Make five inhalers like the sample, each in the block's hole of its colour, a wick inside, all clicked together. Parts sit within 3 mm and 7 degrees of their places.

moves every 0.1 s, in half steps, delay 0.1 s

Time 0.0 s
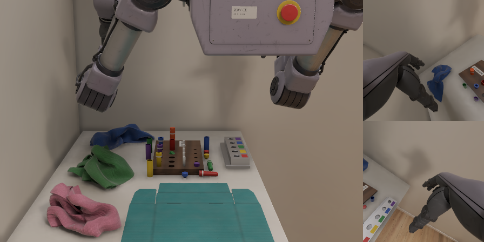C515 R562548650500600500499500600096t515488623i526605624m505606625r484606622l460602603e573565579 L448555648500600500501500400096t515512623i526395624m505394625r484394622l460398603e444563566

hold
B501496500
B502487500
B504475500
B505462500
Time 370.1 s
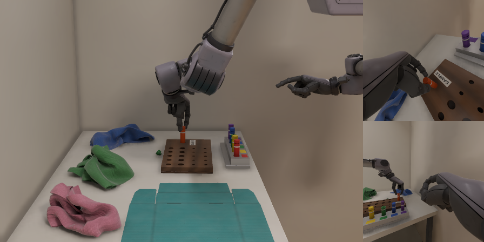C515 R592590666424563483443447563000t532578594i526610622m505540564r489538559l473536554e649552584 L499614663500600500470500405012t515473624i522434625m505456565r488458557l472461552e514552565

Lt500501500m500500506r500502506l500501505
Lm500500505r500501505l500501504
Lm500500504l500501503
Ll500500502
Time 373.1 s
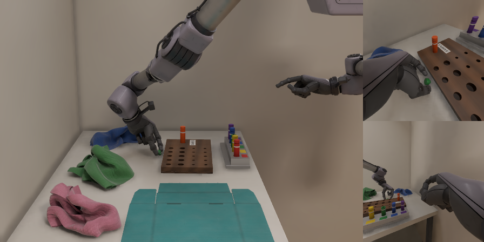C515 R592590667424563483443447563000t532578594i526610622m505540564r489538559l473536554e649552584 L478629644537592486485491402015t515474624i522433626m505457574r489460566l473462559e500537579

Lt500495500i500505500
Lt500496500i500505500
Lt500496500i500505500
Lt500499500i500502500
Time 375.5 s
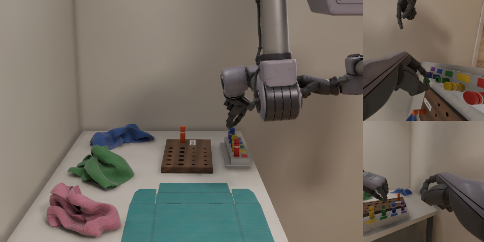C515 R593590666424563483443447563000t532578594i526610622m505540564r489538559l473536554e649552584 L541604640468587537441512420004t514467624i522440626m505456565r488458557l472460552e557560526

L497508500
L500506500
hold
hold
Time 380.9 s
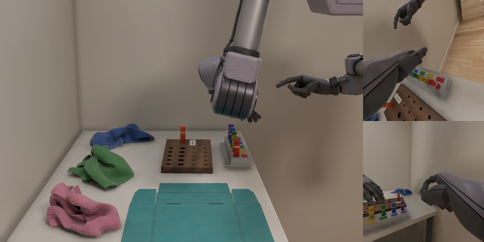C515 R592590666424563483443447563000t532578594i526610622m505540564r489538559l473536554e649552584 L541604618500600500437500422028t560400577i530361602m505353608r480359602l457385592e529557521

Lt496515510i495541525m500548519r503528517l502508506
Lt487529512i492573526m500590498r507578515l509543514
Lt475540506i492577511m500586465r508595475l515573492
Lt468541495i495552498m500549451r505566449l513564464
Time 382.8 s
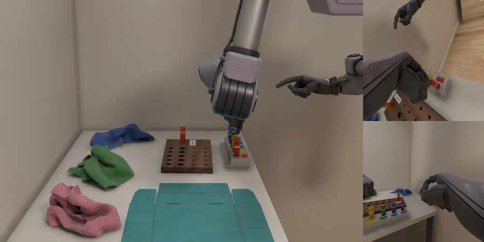C515 R592590666424563483443447563000t532578594i526610622m505540564r489538559l473536554e649552584 L541604618500600500437500422000t525458581i521451625m505456575r489460566l473463559e529557521

L501520501500502500500t498499499i500499501
L501522501i500501500
L500518500t499499499i500503499
L500516497t499499499
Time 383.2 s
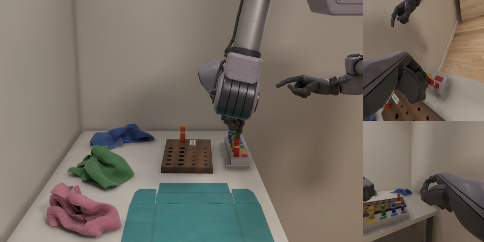C515 R592590666424563483443447563000t532578594i526610622m505540564r489538559l473536554e649552584 L541608618500600500436500423000t522458581i521450625m505456575r489460566l473463559e530557521

L501518496
L501524493i500501500
L499530490t499499500
L497530489i500499501
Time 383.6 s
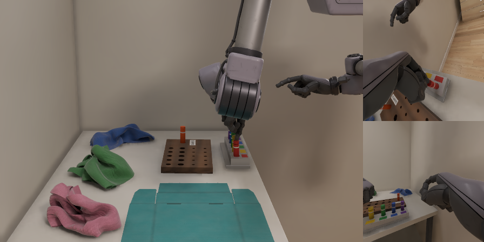C515 R592590667424563483443447563000t532578594i526610622m505540564r489538559l473536554e649552584 L541609619501600501436501423000t522457581i520457623m505456575r489460566l473463559e531557521

L496530487i500495502
hold
L494528486497500503500
hold
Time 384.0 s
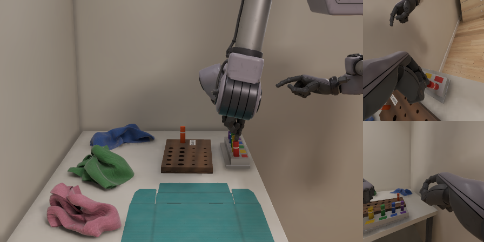C515 R592590667424563483443447563000t532578594i526610622m505540564r489538559l473536554e649552584 L542610619501600501437501423000t521457581i520460622m505456575r489460566l473463559e531557521

Li501492503
Li501491504
L496516487i501487505
L496504490i501486505
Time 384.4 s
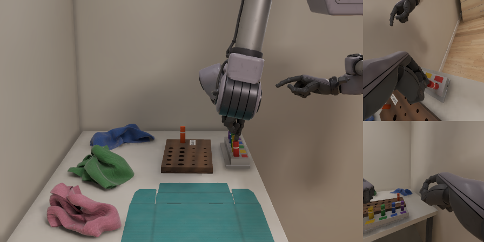C515 R592590667424563483443447563000t532578594i526610622m505540564r489538559l473536554e649552584 L541610619501600501437501423000t521457581i520459622m505456575r489460566l473463559e531558521

L496492493i501488504
L497484500i501490503
L499482521i501493502
L499484544i500502499
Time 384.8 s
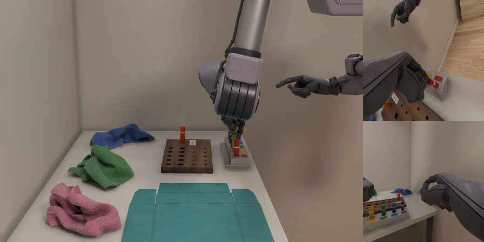C515 R592590666424563483443447563000t532578594i526610622m505540564r489538559l473536554e649552584 L541607618500600500437500423000t521456581i521445627m505456575r489460566l473463559e530557521

L500496557i500505499
L500506554i499508498
L500512534i500504499
L499514513i500504499
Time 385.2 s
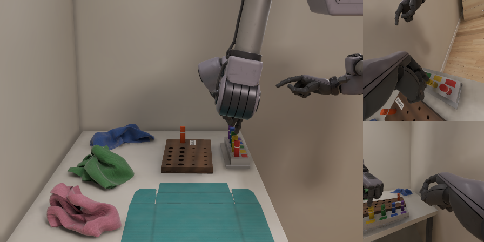C515 R592590666424563483443447563000t532578594i526610622m505540564r489538559l473536554e649552584 L541607629500600500437500423000t521456581i521450625m505456575r489460566l473463559e532560531

L500518500
L501520496
L500524494
L499528490
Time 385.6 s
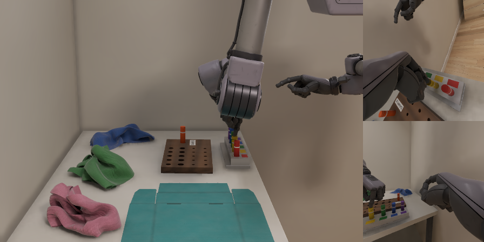C515 R592590667424563483443447563000t532578594i526610622m505540564r489538559l473536554e649552584 L541609630500600501437501423000t521456581i520457623m505456575r489460566l473463559e533560533

L497530489
L497532486i501493503
Li501491503
hold
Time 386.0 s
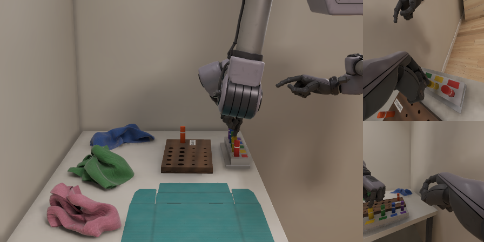C515 R592590667424563483443447563000t532578594i526610622m505540564r489538559l473536554e649552584 L541610630501600501437501423000t521456581i520460622m505456575r489460566l473463559e533560533

Li501491503
Li501492503
Li501491503
L497518489i501490504
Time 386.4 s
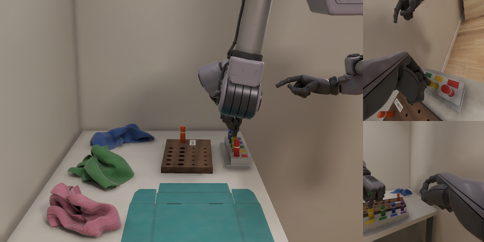C515 R592590667424563483443447563000t532578594i526610622m505540564r489538559l473536554e649552584 L541610630501600501437501423000t521457581i520458622m505456575r489460566l473463559e533560533

L497504492i501489504
L497492494
L497484500i501489503
L499480521
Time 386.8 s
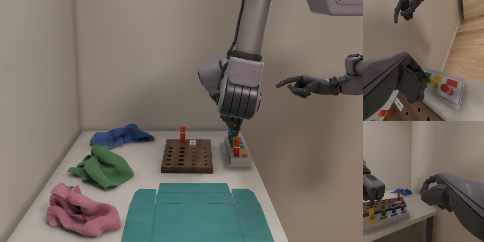C515 R592590666424563483443447563000t532578594i526610622m505540564r489538559l473536554e649552584 L541609629500600500437500423000t521456581i521449626m505456575r489460566l473463559e533560533

L500484542i500502499
L500496554i500504499
L500506554i500503499
L499512535
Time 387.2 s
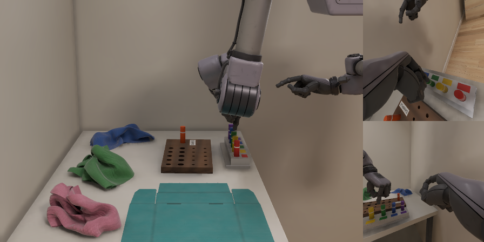C515 R592590666424563483443447563000t532578594i526610622m505540564r489538559l473536554e649552584 L541606638500600500436500423000t521456581i520453625m505456575r489460566l473463559e534561540

L500514514
L500518500
L501520496
L500524494i500501500
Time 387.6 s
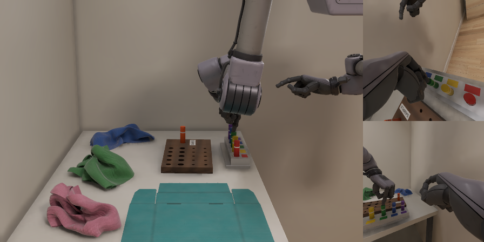C515 R592590666424563483443447563000t532578594i526610622m505540564r489538559l473536554e649552584 L541609641500600500436500423000t521456581i520455624m505456575r489460566l473463559e535561545

L499528490
L498530487
L497530486i500494503
L497528486
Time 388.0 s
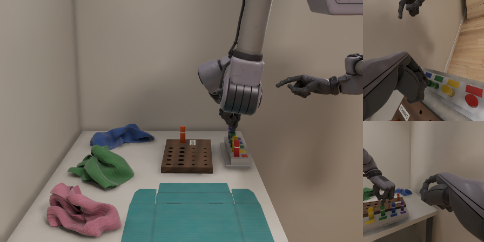C515 R592590667424563483443447563000t532578594i526610622m505540564r489538559l473536554e649552584 L541610642501600501437501423000t521457581i520461621m505456575r489460566l473463559e535561545

Li501489504
Li501487505
Li501487505
Li501487505
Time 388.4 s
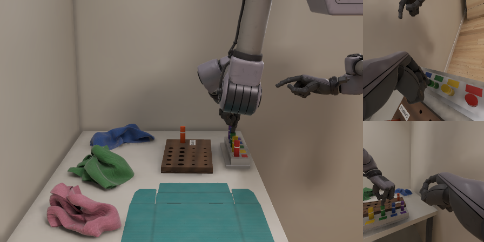C515 R592590667424563483443447563000t532578594i526610622m505540564r489538559l473536554e649552584 L541610642501600501437501423000t521457581i520459622m505456575r489460566l473463559e535561545

L498518487i501488504
L499504490
L499492493i501488505
L499484501i501488504
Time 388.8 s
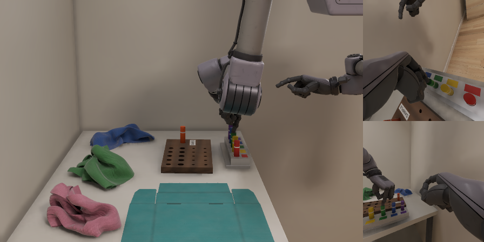C515 R592590666424563483443447563000t532578594i526610622m505540564r489538559l473536554e649552584 L541609641500600500437500423000t521456581i520453624m505456575r489460566l473463559e535561545

L499482521i500495502
L499484544i500504499
L500494554i499506498
L500506554i499506498
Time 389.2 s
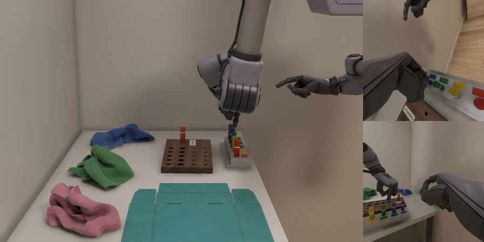C515 R592590666424563483443447563000t532578594i526610622m505540564r489538559l473536554e649552584 L540606647500600500437500423000t521456581i521448626m505456575r489460566l473463559e535561549

L500514534
L500516514
L499518499i500501500
L499520496
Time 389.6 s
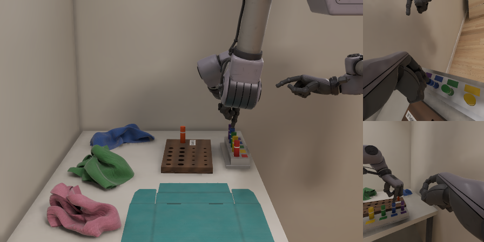C515 R592590666424563483443447563000t532578594i526610622m505540564r489538559l473536554e649552584 L541609652500600500436500423000t521456581i520453625m505456575r489460566l473463559e536560557

L500524494
L499528490
L497530489i500495502
L496530487
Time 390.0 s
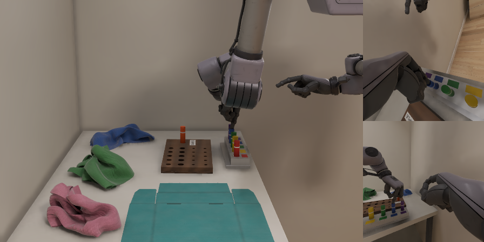C515 R592590667424563483443447563000t532578594i526610622m505540564r489538559l473536554e649552584 L541610653501600501437501423000t521456581i520458622m505456575r489460566l473463559e537560556

Li501493503
hold
hold
L497516489i501491504
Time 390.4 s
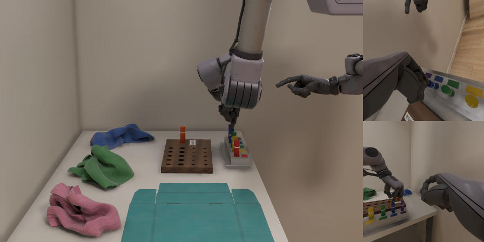C515 R592590667424563483443447563000t532578594i526610622m505540564r489538559l473536554e649552584 L541610653501600501437501423000t521457581i520459622m505456575r489460566l473463559e537560556

L496502490i501490504
L497492494i501489504
L499482501
L500480523i501494502
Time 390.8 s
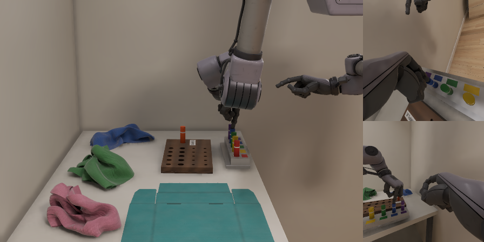C515 R592590666424563483443447563000t532578594i526610622m505540564r489538559l473536554e649552584 L540609652500600500437500423000t521456581i521449626m505456575r489460566l473463559e536560556

L499484544i500502499
L499498555i500505498
L500506554i500505498
L500512534i500504499
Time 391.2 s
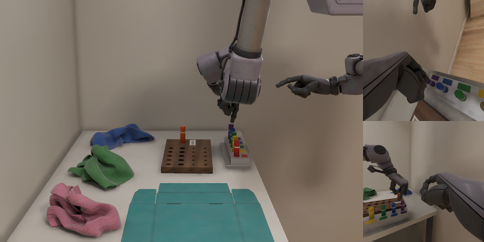C515 R592590666424563483443447563000t532578594i526610622m505540564r489538559l473536554e649552584 L540607661500600500436500423000t521456581i521451625m505456575r489460566l473463559e537559564

L500514511i500504499
L499520499i500501500
L500520497
L500522494i500497501
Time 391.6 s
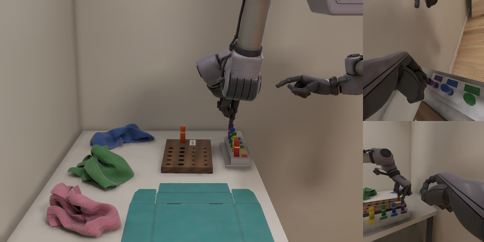C515 R592590666424563483443447563000t532578594i526610622m505540564r489538559l473536554e649552584 L540609664500600500436500423000t521456581i520456623m505456575r489460566l473463559e538558568

L499528490
L498530487i500496502
L498532487i501493503
Li501491503
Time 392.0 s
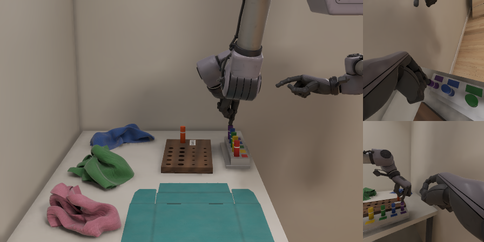C515 R592590667424563483443447563000t532578594i526610622m505540564r489538559l473536554e649552584 L541610665501600501437501423000t521457581i520459622m505456575r489460566l473463559e538557568

Li501492503
Li501488504
Li501488504
L497526486i501487505
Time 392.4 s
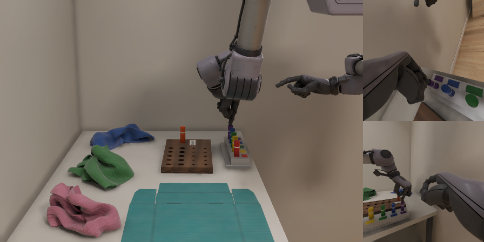C515 R592590667424563483443447563000t532578594i526610622m505540564r489538559l473536554e649552584 L541610665501600501437501423000t520458581i520459622m505456575r489460566l473463559e538557568

L498516487i501486505
L499504490
L499492493i501488504
L497480497i501491503
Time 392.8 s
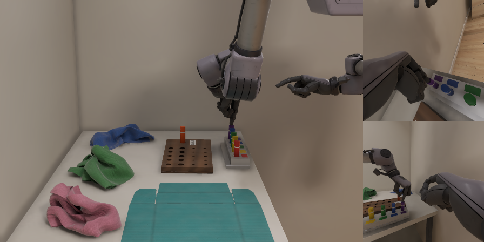C515 R592590667424563483443447563000t532578594i526610622m505540564r489538559l473536554e649552584 L540609664500600500436500423000t521456581i521451625m505456575r489460566l473463559e538558568

L490466496i501493502
L479454490i500504499
L467442482i499508498
L457432478i499508498
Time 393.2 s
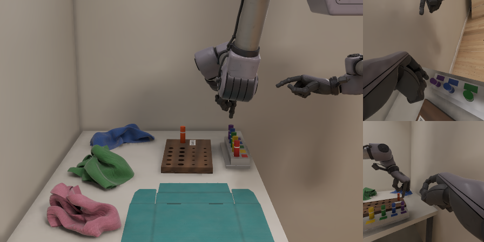C515 R592590666424563483443447563000t532578594i526610622m505540564r489538559l473536554e649552584 L538602663500600500437500423000t521456581i521447627m505456575r489460566l473463559e536558567

L453426476
L453430476i500502499
L462442479
L470460485
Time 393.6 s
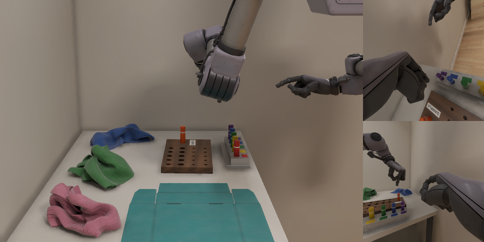C515 R592590666424563483443447563000t532578594i526610622m505540564r489538559l473536554e649552584 L528587658500600500437500423000t521456581i520455624m505456575r489460566l473463559e523556563

L484480493
L494494497i500498501
hold
hold
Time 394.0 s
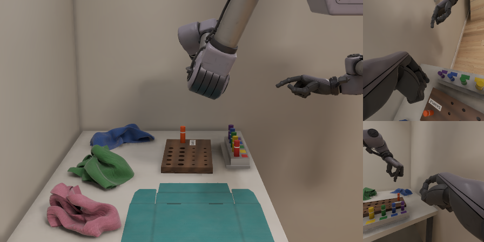C515 R592590666424563483443447563000t532578594i526610622m505540564r489538559l473536554e649552584 L525583656500600500437500423000t521456581i520455624m505456575r489460566l473463559e516554561

Li500499501
Lt500500507i501491503m500500504r500500501
Lt498508529i503472505m500498519r500502513l500502506
Lt496532542i504459504m500478542r500489539l500499527
Lt495550532i504455498m500445543r497453552l496475546
